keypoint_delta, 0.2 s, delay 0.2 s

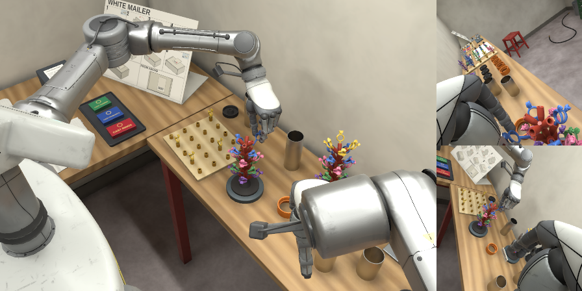R 113 572 363, 0 100 0, 10 0 99, 104, tips 9 -10 133, 25 112 135, 7 113 135, -11 113 131. L 84 761 795, -4 99 -11, -50 8 86, 7, tips 16 -34 134, 17 -65 136, 7 -48 70, -11 -45 62. Base. Camera 960, -2 71 71, 100 3 0

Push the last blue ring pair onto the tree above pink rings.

R500500500t500500500i500500500r500500500 L500501493501500504493503516t501492498i502508498m500500500r500500500
